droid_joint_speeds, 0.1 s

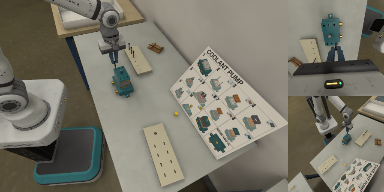R joints -27 11 114 1 54 -84, 453 203 173, 0 2 -100, -93 -36 -1, 9. Torso joints 485. Base. Camera 526 -362 693, 9 56 -83, 100 -8 5

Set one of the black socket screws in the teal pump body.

[-0.01, 0.02, 0.07, 0.00, -0.09, 0.01, 1.00, 0.000, 0.000, 0.000, 0.00]
